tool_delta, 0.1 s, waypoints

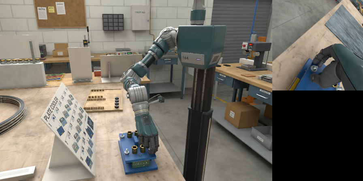R 54 472 667, -1 100 0, 34 0 -94, 25, tips 14 27 125, 24 67 126, 6 66 125, -10 41 63, -22 41 57. Base. Camera 545, 0 32 95, 100 0 0

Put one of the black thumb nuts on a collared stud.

R500495473500499500501t500500500i500501500m500501500r500499502l500500500 B500500500
